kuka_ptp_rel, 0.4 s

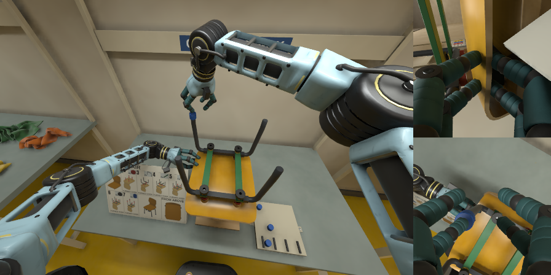R joints 113 2 -94 62 -80 77 -55, 572 80 1242, 35 21 -91, 45 -89 -3, 33, tips 18 -25 131, 19 24 131, -19 25 131, -19 -24 129. L joints 56 35 -82 54 -19 73 61, 511 88 978, -11 -98 -17, 10 16 -98, 1, tips 18 10 130, 19 -7 130, -19 -7 131, -19 11 130. Torso joints 799. Base. Camera 134 9 1503, 72 6 -69, 8 -100 0

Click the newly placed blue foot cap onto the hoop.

R: PTP_REL {A1 1.18, A2 -0.69, A3 0.96, A4 -1.93, A5 0.86, A6 1.63, A7 -1.14}
R: SET_ring({ring_x 0.0, ring_y -0.8, ring_z 1.2})
L: PTP_REL {A1 -0.03, A2 0.14, A3 0.01, A4 0.21, A5 0.01, A6 -0.07, A7 -0.01}
L: GRIP(0.0)
